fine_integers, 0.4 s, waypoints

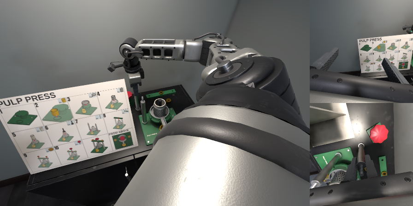R 414 -406 140, 1 0 -100, 76 -65 0, 19. L 425 150 423, 69 -61 -39, -72 -63 -30, 110. Base. Head -57 47. Camera 83 -67 554, 37 -57 -73, -84 -54 0
41350,-40644,14008,-28543,-13111,-147,1938,42463,14984,42346,21267,-12264,15961,11000,0,0,0,-9977,8192

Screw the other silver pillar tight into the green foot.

41255,-40768,15558,-28485,-13235,-146,1217,42463,14985,42346,21267,-12264,15961,11000,0,2,2,-9975,8192
